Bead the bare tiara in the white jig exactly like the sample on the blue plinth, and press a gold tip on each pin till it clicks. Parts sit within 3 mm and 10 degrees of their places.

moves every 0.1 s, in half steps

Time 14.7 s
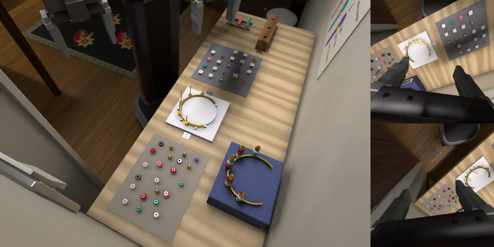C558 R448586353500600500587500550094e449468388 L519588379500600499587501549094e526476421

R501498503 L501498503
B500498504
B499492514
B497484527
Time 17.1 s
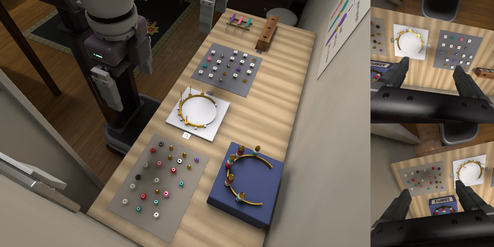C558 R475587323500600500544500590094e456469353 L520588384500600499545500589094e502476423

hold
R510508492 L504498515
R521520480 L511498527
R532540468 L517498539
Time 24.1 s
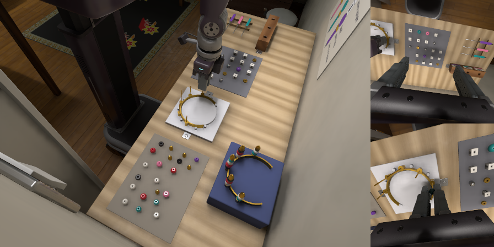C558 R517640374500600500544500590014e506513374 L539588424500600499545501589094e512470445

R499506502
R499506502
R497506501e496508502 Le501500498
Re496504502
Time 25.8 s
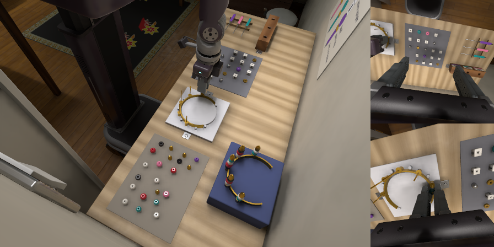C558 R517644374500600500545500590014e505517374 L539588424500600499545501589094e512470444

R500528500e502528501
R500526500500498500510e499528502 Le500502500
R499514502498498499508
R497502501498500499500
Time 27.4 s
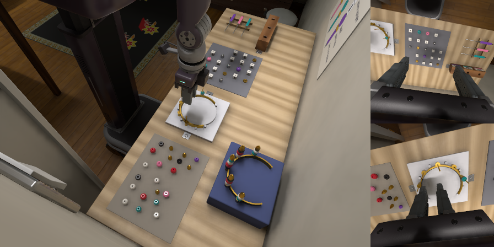C558 R503634353500600500544500590022e493508360 L539588424500600499545501589094e512470444

R440506415e443510434 Le502500497
R440510415e445514435
R440514415e450516434 Le500502500
R441516416e452520436 Le501500498
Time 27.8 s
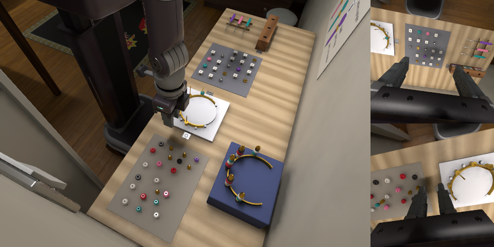C558 R491637335500600500544499590026e482510345 L539588424500600499545501589094e512470444

R441520413
R441526416
R442530422
R446534427
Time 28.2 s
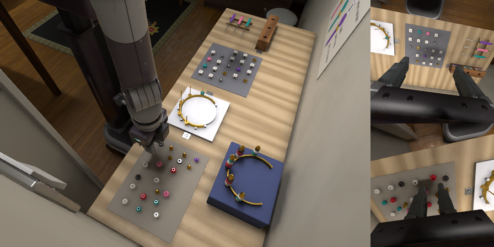C558 R479643317501600501544499590026e471516332 L539588424500600499545501589094e512470444

R458532442
R470526462
R484514481
hold
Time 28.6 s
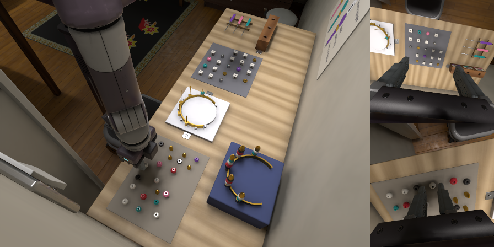C558 R474648310500600500544500590026e466523326 L539588423500600499545501589094e512470444

hold
hold
hold
hold
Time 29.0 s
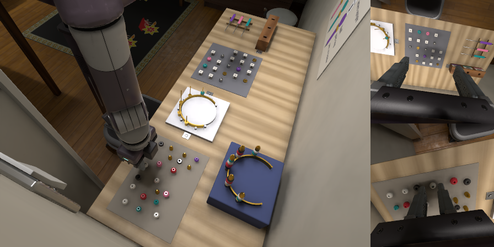C558 R474648310500600500544500590026e466523326 L539588424500600499545501589094e512470444

R502498501
hold
hold
hold
R499510504
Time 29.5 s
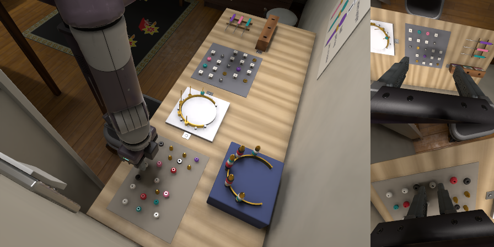C558 R474648310500600500544500590026e466523326 L539588424500600499545501589094e512470444

R499522504
R498526503
R499524502500500500500
R499516502
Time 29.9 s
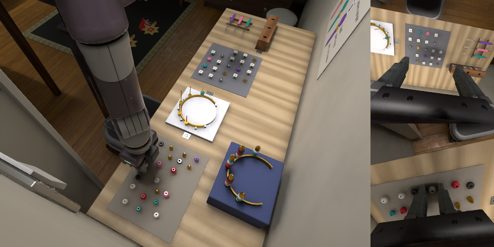C558 R474654310500600500544500590026e466528325 L539588424500600499545501589094e512470444

R499508502
hold
hold
R501498503500500500484
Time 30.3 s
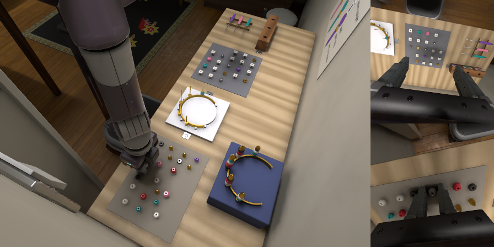C558 R474655310500600500544500590026e466529325 L539588424500600499545501589094e512470444

hold
hold
R500496500500500500494
R499494502
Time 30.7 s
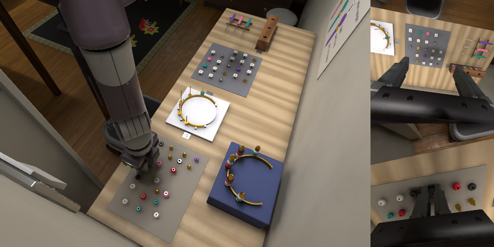C558 R474655310500600500544500590014e467529325 L539588424500600499545501589094e512470444

R499482502
R502468508
R515458527
R530454548
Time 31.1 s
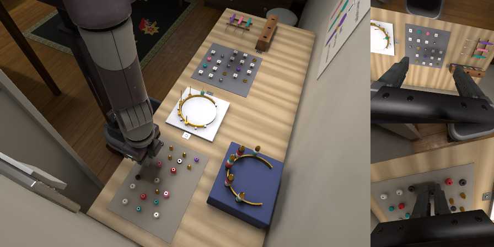C558 R476648314500600500544500590014e468523327 L539588423500600499545500589094e512470444

R544454567
R552458577
R553462582
R556466585
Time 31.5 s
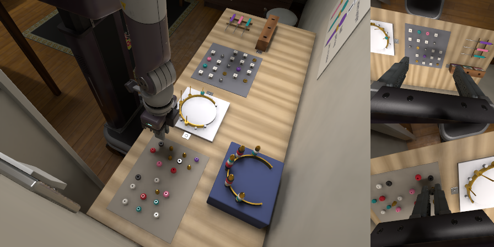C558 R486640328500600500544500590014e477514338 L539588424500600499545500589094e512470444

R556470585e545474569
R556474585e541478574
R558478586e537482574
R558482586e535488573
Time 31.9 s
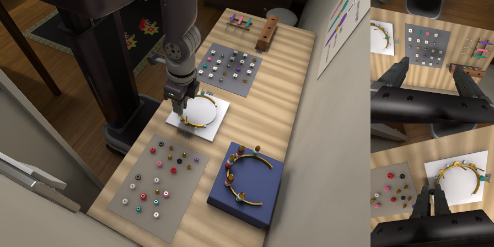C558 R500634348500600500544500590014e486508353 L539588424500600499545500589094e513469444

R558488586e533494571
R559494587
R556504585
R554512581501500498500
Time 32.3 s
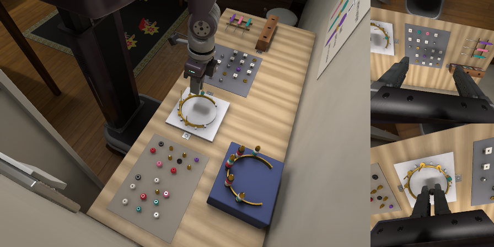C558 R512634366499600500544501590014e494508368 L539588424500600499545501589094e513469444

R542518563
R528520541
R512514521
hold
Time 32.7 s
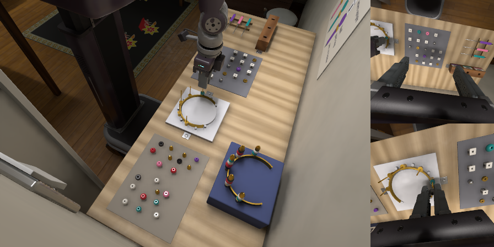C558 R517637373500600500544500590014e498513375 L539588424500600499545501589094e513469444

hold
hold
hold
R499498502
R499502502
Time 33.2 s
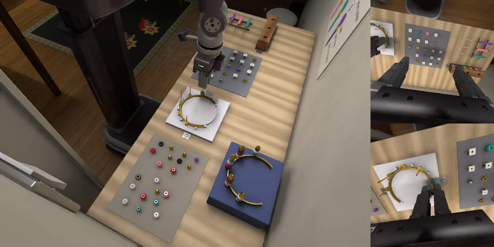C558 R517637374500600500544500590014e498513375 L539588424500600499545501589094e513469444

R497508501
R497512501
R499510502
R499508502
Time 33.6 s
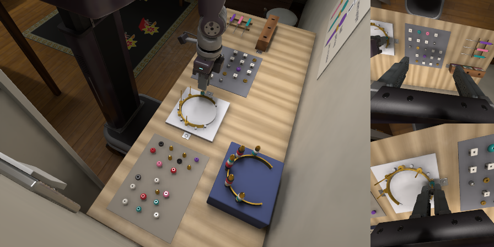C558 R517640374500600500544500590014e499515375 L539588424500600499545501589094e513469444

R497508501
R497508501
R497506501
R499504502
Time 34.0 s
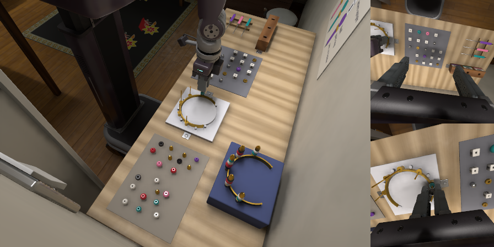C558 R517642374500600500544500590014e499516375 L539588424500600499545501589094e513469444

hold
hold
hold
R498506499
R498512499
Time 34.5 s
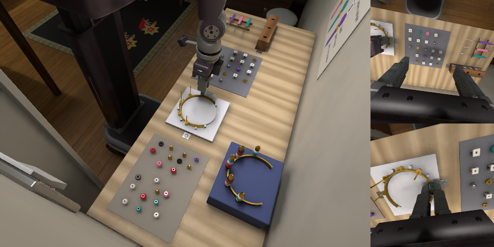C558 R517642374500600500544500590014e500517375 L539588424500600499545501589094e513469444

R499514502
R497512501500500500510
R497506501500500500508
R499498502
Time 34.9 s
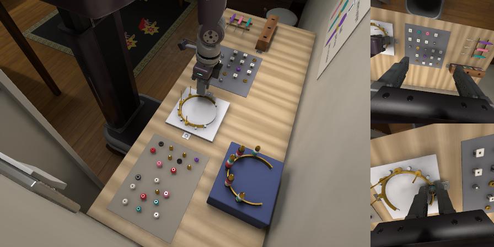C558 R517645374500600500544500590022e500520375 L539588424500600499545501589094e513469444

R499478502
R498458499
R498448499
R495450497
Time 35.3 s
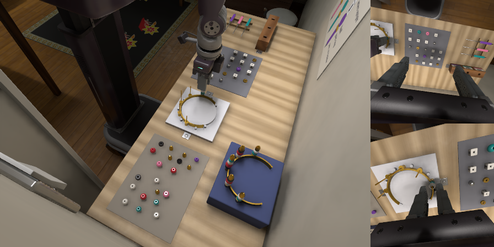C558 R517638374500600500544500590022e498513376 L539588424500600499545501589094e513469444

R485466483
R476486461
R461498437
R447504418
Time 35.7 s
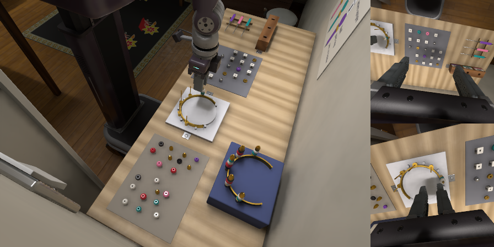C558 R514633368500600500544500590022e494509369 L539588424500600499545501589094e513470444

R441508409
R441510409
R441510409
R441510409497500501503
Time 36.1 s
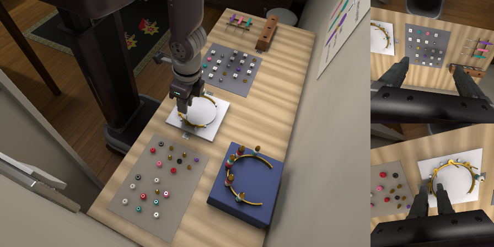C558 R502635348500600501544499590022e487510353 L539588424500600499545501589094e513469444

R440512408
R441514409
R442514407
R442512407
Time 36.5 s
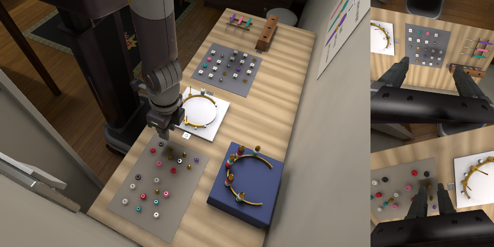C558 R488639325500600500544499590025e478513337 L539588424500600499545501589094e513469444

R441514409
R442514407
R441516409
R441516409
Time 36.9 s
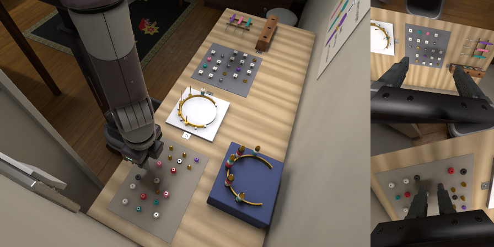C558 R476643305501600501544499590025e466519325 L539588424500600499545501589094e513469444

R445518411
R447518415
R457514432499500502500
R468510454
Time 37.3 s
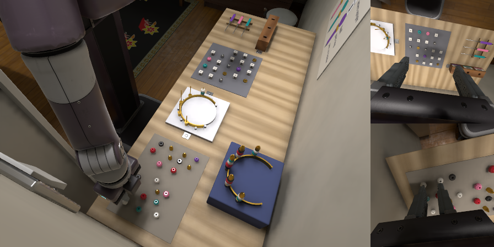C558 R465647288500600501544499590025e456526316 L539588423500600499545501589094e513469444

R483506479
R495500494
hold
hold
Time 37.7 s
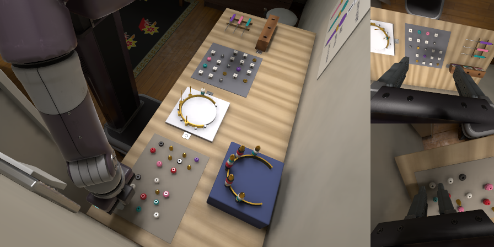C558 R463648284500600500544500590025e455528315 L539588424500600499545501589094e513469444

R499510502
R499524502
R499528502
R501524503
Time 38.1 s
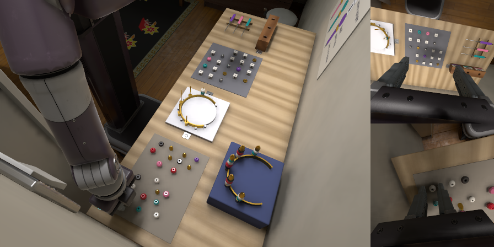C558 R463652284500600501544500590025e455532315 L539588423500600499545501589094e513470444

R502516501
R499508502
R499502502
hold
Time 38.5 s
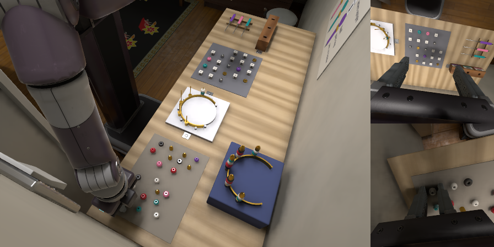C558 R463655284500600500544500590025e455535314 L539588424500600499545501589094e513469444

hold
R499496502500500500484
hold
hold
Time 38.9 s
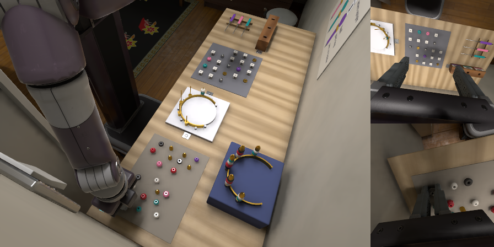C558 R463655284500600500544500590014e455535314 L539588424500600499545501589094e513470444

hold
R501496503498500499494e499502509
R501480503
R501466506500500500500
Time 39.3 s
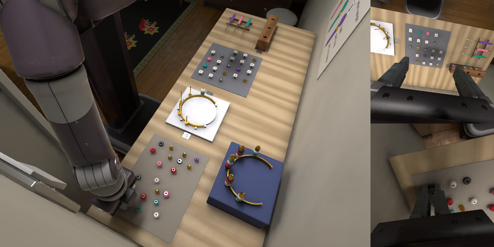C558 R464652284500600499544500590014e455534316 L539588423500600499545500589094e512470444

R505464518
R515468535
R528466558
R538464579
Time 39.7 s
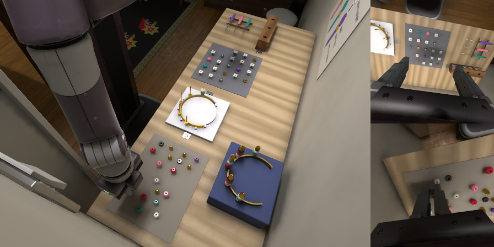C558 R467646291500600499544501590014e458525319 L539588423500600499545500589094e512470444

R543466590
R545468594
R545468597
R545470597
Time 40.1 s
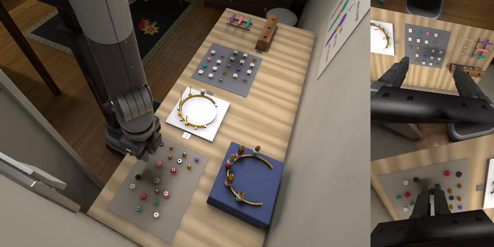C558 R478638313500600499544501590014e467514329 L539588424500600499545500589094e512470444

R546472595
R546474595
R545476597
R547478598
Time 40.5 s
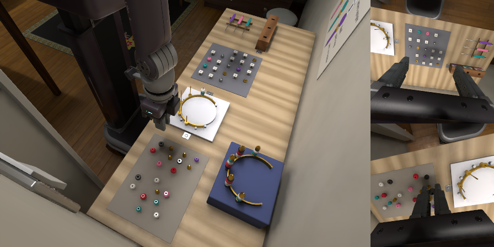C558 R488633334500600499544501590014e476507342 L539588424500600499545500589094e512470444

R547480598
R547482598
R547484598e532488580 Le501500498
R547490598
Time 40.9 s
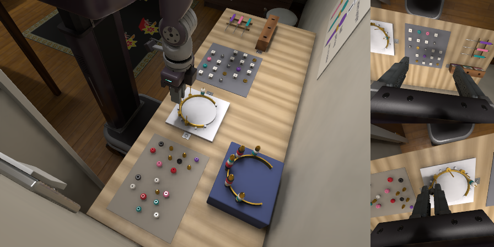C558 R497629352500600499544501590014e485503358 L539588424500600499545500589094e512470444

R547500598
R544510591
R532522566
R517528539
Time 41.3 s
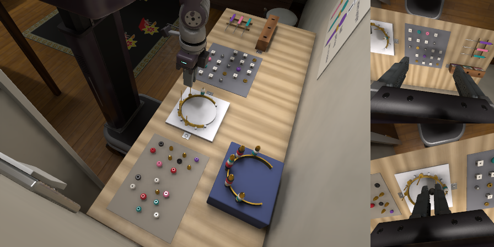C558 R506633371500600500544500590014e492506373 L539588424500600499545501589094e512470444

R506518516
R502506504
hold
hold
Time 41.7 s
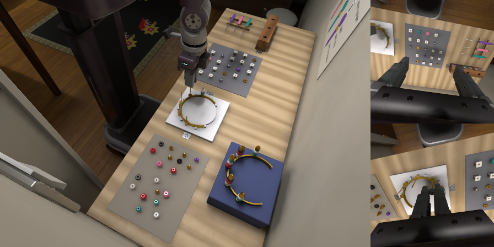C558 R507634372500600500544500590014e493508374 L539588424500600499545501589094e512470444

R499506502
R499512502
R499512502e496514502 Le500498500
R499510502e495512504
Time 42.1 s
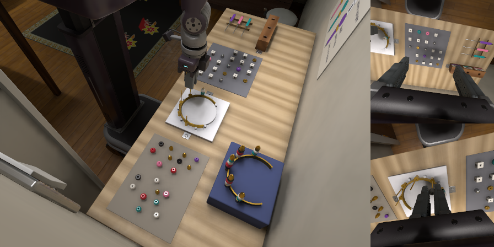C558 R507637372500600500544500590014e494510374 L539588424500600499545501589094e512470444

R499508502e499510502
R500506500e500508500 Le500502500
R500506500
R497506501
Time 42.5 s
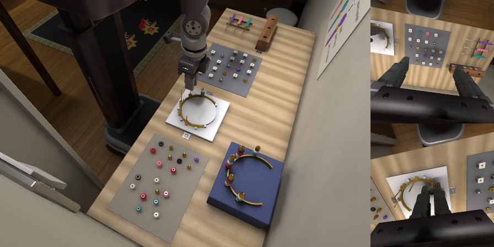C558 R507638372500600500544500590014e494512374 L539588424500600499545501589094e512470444

hold
hold
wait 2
R500508500
R500520500e500522500 Le501500498
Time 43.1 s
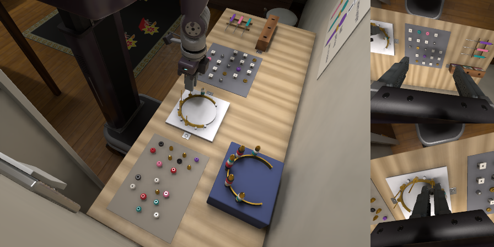C558 R507639372500600500544500590014e494514374 L539588424500600499545501589094e512470444

R497530501e497532501 Le502500497
R497534501e502536501 Le502500497
R497532501e502532501 Le502500497
R500524500498500499510e502526501
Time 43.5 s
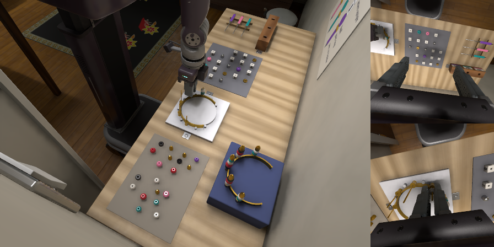C558 R507646372500600500544500590014e494521374 L539588424500600499545501589094e513469444

R499512502498500499508e499514502 Le500502500
Re500504500
hold
R497496501
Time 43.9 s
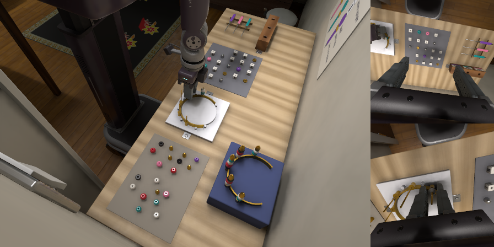C558 R507649372500600500544500590022e494523374 L539588424500600499545501589094e513469444

R498480499
R498460499
R499440502500494500500
R497430501500488500500
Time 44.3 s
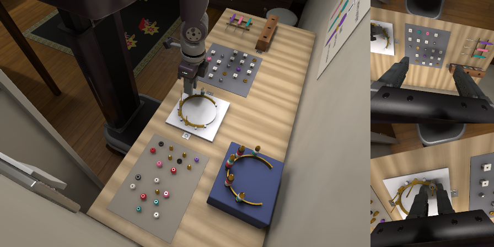C558 R507643372500600500544500590022e492515375 L539588424500600499545501589094e513469444

R493440493502482501500
R486460478502476501500e479466485
R476480454500474500500e477484467
R462496432499474502506e477496448
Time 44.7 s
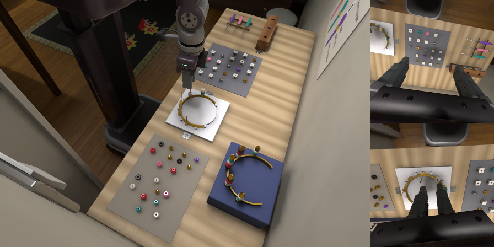C558 R504632367501600500527500596022e487506371 L539588424500600499545501589094e513469444

R452508418499474502500e478506436
R448516413499474502500e475514430
R448520413500474500500e474520429
R450524414500472500500e465524430 Le500500500
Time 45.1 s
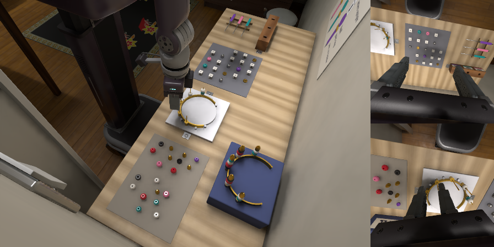C558 R494635349500600501508499600028e482509355 L539588424500600499545501589094e513470444

R451528416497474501500
R450532417497474501500
R453534419499474502500e465538435 Le501500498
R457536425500474500500e460540448 Le502500497
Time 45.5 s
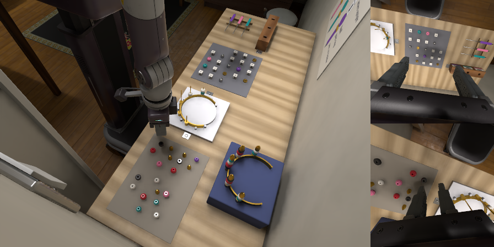C558 R484642331500600501488499599028e475516340 L539588424500600499545501589094e513469444

R466532443498480499500
R476524461497486501500
R486512481497492501500
hold
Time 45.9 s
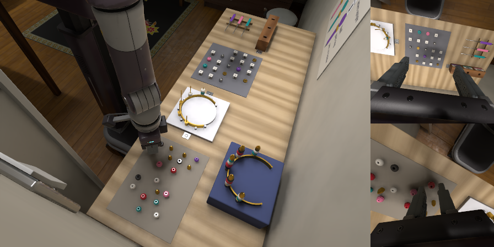C558 R479648322500600501476499597028e470522334 L539588424500600499545501589094e513469444

hold
hold
R500512500
R500524500
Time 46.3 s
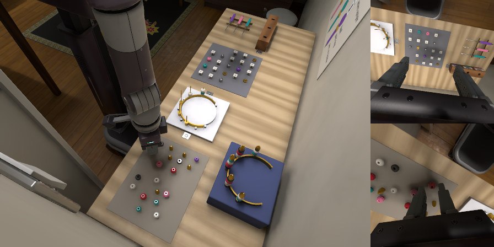C558 R479648322500600500476500597028e470523334 L539588424500600499545501589094e513469444

R499528502
R499524502
R499516502
R499508502
